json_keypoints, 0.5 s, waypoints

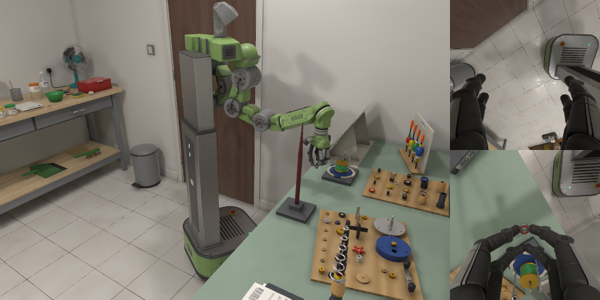R 279 -545 110, 0 0 -100, 2 100 0, 12, tips 18 -15 147, 18 13 147, -18 6 146, -18 -6 146. L 37 472 101, 0 0 -100, 0 -100 0, 126, tips 18 74 147, 18 -74 147, -18 -74 147, -18 74 147. Base. Camera -668 -1646 820, 36 84 -41, 91 -41 -3
{"right": {"points": [279.0, -544.6, 229.6, 278.4, -560.6, 109.6, 279.2, -528.6, 109.6], "thumb": [18.3, -14.5, 146.6], "index": [18.4, 13.5, 147.1], "middle": [-18.4, 5.7, 145.9], "ring": [-18.4, -6.0, 145.9]}, "left": {"points": [37.6, 472.2, 221.3, 37.2, 399.1, 101.4, 37.3, 545.2, 101.3], "thumb": [18.4, 74.0, 146.6], "index": [18.4, -74.1, 146.5], "middle": [-18.4, -74.1, 146.5], "ring": [-18.4, 74.1, 146.5]}, "base": [0.0, 0.0, 0.000]}

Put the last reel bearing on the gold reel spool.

{"right": {"points": [305.4, -545.8, 255.2, 304.3, -555.6, 135.2, 306.2, -535.7, 135.2], "thumb": [18.3, -7.0, 143.9], "index": [18.4, 1.9, 142.9], "middle": [-18.4, -2.4, 142.2], "ring": [-18.4, 2.1, 142.1]}, "left": {"points": [36.2, 472.1, 221.5, 36.1, 399.0, 101.5, 36.1, 545.1, 101.5]}, "base": [0.2, 0.0, 0.000]}
